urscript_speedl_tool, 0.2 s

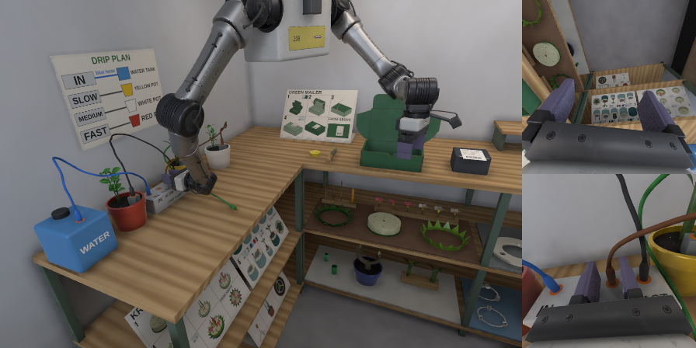R -391 460 1039, -90 1 44, 44 0 90, 30. L 434 330 841, 0 100 0, -70 0 -71, 94. Camera 551, -3 41 91, 100 6 0

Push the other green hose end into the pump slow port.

speedl(in_tool([0.030, 0.001, -0.120, -0.10, -0.49, 0.01]), a=5) # right
rq_move(172) # right
speedl(in_tool([0.000, 0.000, 0.000, 0.00, 0.00, 0.00]), a=5) # left
rq_move(0) # left
